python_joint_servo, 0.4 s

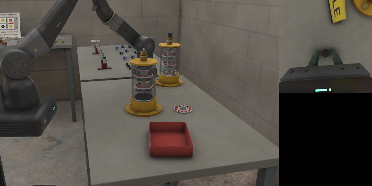R joints -27 53 78 0 49 115, 582 197 16, 0 0 -100, 100 4 0, 41. Torso joints 453. Base. Camera 527 -1110 475, 2 94 -34, 100 -2 0
arm.servo_j([-0.478, 0.921, 1.361, -0.003, 0.857, 2.013])
arm.gripper.move(0.041)
torso.move(0.453)
base.move(0.000, 0.000, 0.000)

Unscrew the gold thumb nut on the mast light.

arm.servo_j([-0.477, 0.822, 1.336, -0.004, 0.982, 2.047])
arm.gripper.move(0.046)
